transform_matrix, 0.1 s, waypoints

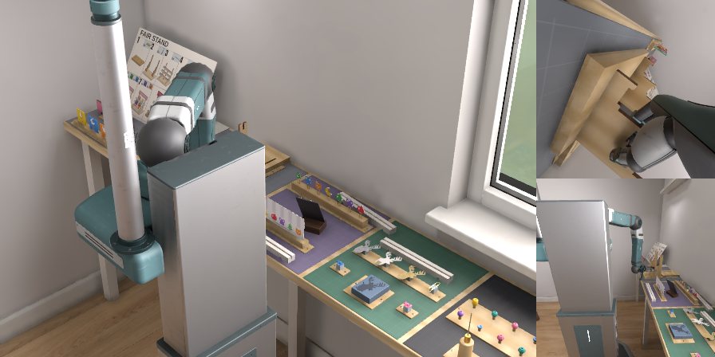R 412 -470 905, 4 -99 -16, 100 5 -6, 13, tips 15 32 125, 21 60 125, 4 59 126. Base. Camera -1258 880 2245, 63 -56 -54, -67 -74 -1
matrix: -0.064 0.997 0.044 0.412 0.154 0.053 -0.987 -0.470 -0.986 -0.057 -0.157 0.905; gripper: 0.013; thumb: 0.015 0.032 0.125; index: 0.021 0.060 0.125; middle: 0.004 0.059 0.126
base: 0.000 0.000 0.000

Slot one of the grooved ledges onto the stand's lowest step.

matrix: -0.065 0.997 0.049 0.412 0.150 0.058 -0.987 -0.470 -0.986 -0.057 -0.154 0.906; gripper: 0.031; thumb: 0.015 0.023 0.125; index: 0.021 0.069 0.125; middle: 0.004 0.069 0.126
